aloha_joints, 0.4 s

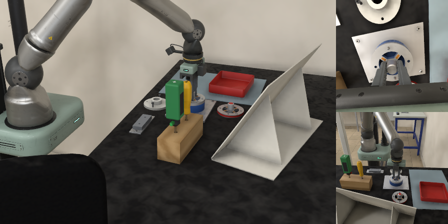R joints -22 34 13 95 -9 52 44, 507 284 786, 0 0 -100, 10 100 0, 21. Torso joints 358. Camera 929 -1154 1441, -30 85 -44, 94 33 0
[-0.383, 0.596, 0.223, 1.661, -0.158, 0.902, 0.766, 0.19, 0.358]

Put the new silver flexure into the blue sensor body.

[-0.383, 0.597, 0.223, 1.661, -0.158, 0.900, 0.766, 0.39, 0.358]
